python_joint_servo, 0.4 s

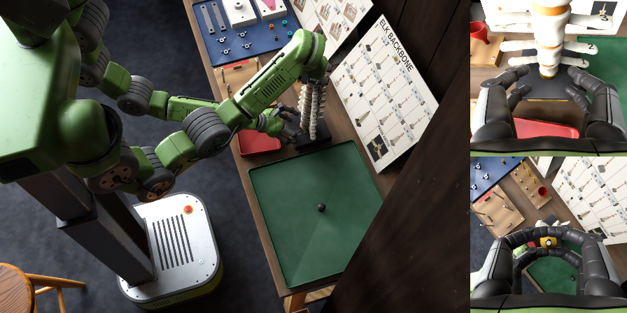R joints -17 22 66 28 53 -116 96, 639 44 1134, 26 33 -91, 81 -59 1, 0, tips 18 -5 130, 18 3 131, -18 4 131, -18 -4 131. L joints -26 -15 40 61 134 45 -58, 603 41 879, 81 0 -59, 0 -100 0, 60, tips 18 38 147, 18 -38 147, -18 -38 147, -18 38 147. Torso joints 804. Base. Camera 270 -706 2196, 7 47 -88, 96 -28 -7
right.servo_j([-0.305, 0.376, 1.154, 0.483, 0.921, -2.024, 1.676])
right.gripper.move(0.000)
right.move_thumb(0.018, -0.005, 0.130)
right.move_index(0.018, 0.003, 0.131)
right.move_middle(-0.018, 0.004, 0.131)
right.move_ring(-0.018, -0.004, 0.131)
left.servo_j([-0.453, -0.270, 0.691, 1.058, 2.339, 0.789, -1.011])
left.gripper.move(0.060)
left.move_thumb(0.018, 0.038, 0.147)
left.move_index(0.018, -0.038, 0.147)
left.move_middle(-0.018, -0.038, 0.147)
left.move_ring(-0.018, 0.038, 0.147)
torso.move(0.804)
base.move(0.000, 0.000, 0.000)

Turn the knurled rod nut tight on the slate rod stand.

right.servo_j([-0.311, 0.377, 1.143, 0.474, 0.889, -2.002, 1.724])
right.move_thumb(0.018, 0.007, 0.121)
right.move_index(0.018, -0.014, 0.118)
right.move_middle(-0.018, -0.014, 0.118)
right.move_ring(-0.018, 0.014, 0.117)
left.servo_j([-0.446, -0.257, 0.674, 1.035, 2.351, 0.775, -1.010])
left.move_middle(-0.018, -0.036, 0.148)
left.move_ring(-0.018, 0.041, 0.148)
torso.move(0.803)
